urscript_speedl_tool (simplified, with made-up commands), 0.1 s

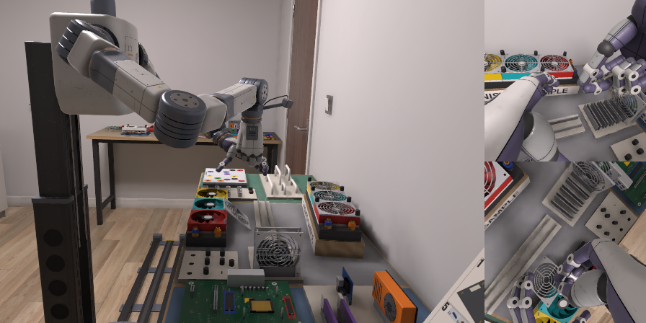R 44 245 1094, -2 71 71, 2 71 -71, 0, tips 16 44 123, 24 53 125, 6 51 125, -10 42 60, -22 40 54. L 9 293 1130, 1 70 -72, -100 4 1, 96, tips 15 28 113, 21 -122 113, 4 -123 115, -13 -122 112, -28 -117 92. Base. Camera 1299, 1 22 97, 100 -3 0

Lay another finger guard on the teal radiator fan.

right: speedl(in_tool([0.000, 0.000, 0.000, 0.00, 0.00, 0.00]), a=5)
right: rq_move(244)
right: set_thumb([0.000, -0.061, 0.010])
right: set_index([0.010, 0.050, 0.000])
right: set_middle([-0.003, 0.047, 0.001])
right: set_ring([0.000, -0.018, 0.014])
right: set_little([-0.010, -0.001, 0.001])
left: speedl(in_tool([-0.054, 0.011, 0.026, -0.42, -0.06, 0.53]), a=5)
left: rq_move(0)
left: set_thumb([0.000, 0.030, -0.010])
left: set_index([0.000, -0.002, 0.018])
left: set_middle([0.000, 0.000, 0.010])
left: set_ring([0.000, 0.000, 0.000])
left: set_little([0.000, 0.000, 0.000])
set_base([0.000, 0.000, 0.00])
